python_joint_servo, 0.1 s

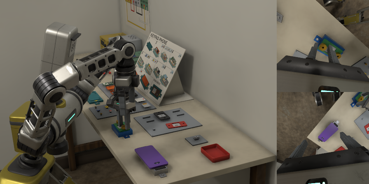R joints 153 21 -121 79 -34 102 -133, 386 -117 235, 0 0 -100, 0 100 0, 110. L joints 141 38 -114 127 127 -76 134, 296 118 42, 0 0 -100, -84 54 0, 33. Torso joints 221. Base. Camera 812 -1578 873, -24 90 -36, 97 24 -5
right.servo_j([2.673, 0.365, -2.110, 1.372, -0.599, 1.777, -2.322])
right.gripper.move(0.110)
left.servo_j([2.454, 0.655, -1.991, 2.218, 2.222, -1.334, 2.336])
left.gripper.move(0.033)
torso.move(0.221)
base.move(0.000, 0.000, 0.000)

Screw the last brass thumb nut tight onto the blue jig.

left.servo_j([2.514, 0.630, -2.055, 2.216, 2.257, -1.293, 2.688])
